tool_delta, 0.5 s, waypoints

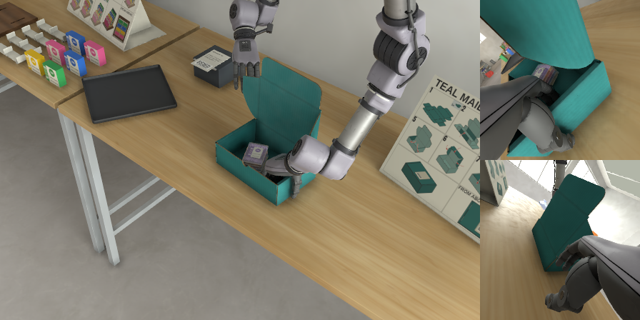R 39 979 1416, 2 97 -26, 8 -26 -96, 52, tips 15 13 124, 24 80 125, 5 80 125, -14 81 121, -35 81 109. L 125 1077 1086, 2 100 -3, 54 -3 -84, 50, tips 15 -13 124, 23 -78 125, 5 -79 125, -14 -81 122, -35 -81 109. Base. Camera 1915, 0 67 74, 100 0 0

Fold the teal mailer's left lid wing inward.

R473527508500500498501t499500500i500500500m500500500r500500500l500500500 L499502506498499500504t500500500i500496501m500496501r500500500l500501500 B500500500
